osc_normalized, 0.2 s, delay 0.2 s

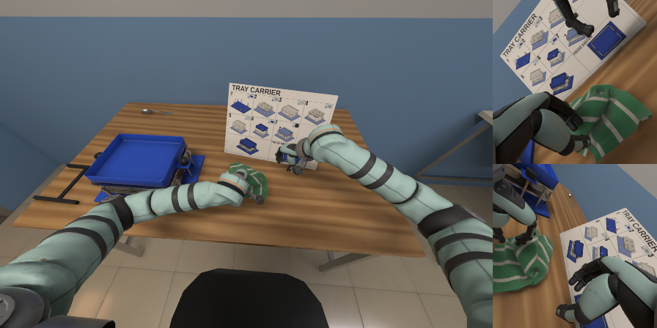R 503 -98 131, 0 0 -100, 82 57 0, 32, tips 12 17 105, 18 62 105, 3 62 105. L 455 45 57, 10 -1 -99, -99 4 -10, 17, tips 13 -24 105, 18 -54 105, 4 -54 105. Base. Head 4 44. Camera 140 5 582, 62 5 -78, 7 -100 -1

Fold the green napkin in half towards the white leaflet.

[0.000, 0.000, 0.000, 0.000, 0.000, 0.000, 0.20, 0.000, 0.000, 0.000, 0.000, 0.000, 0.000, 0.000, 0.000, 0.000, -0.001, -0.005, -0.075, 0.000, 0.000, 0.000, 0.58, 0.000, 0.000, 0.000, 0.000, 0.000, 0.000, 0.000, 0.000, 0.000, 0.000, 0.000, 0.000, 0.000, 0.000]
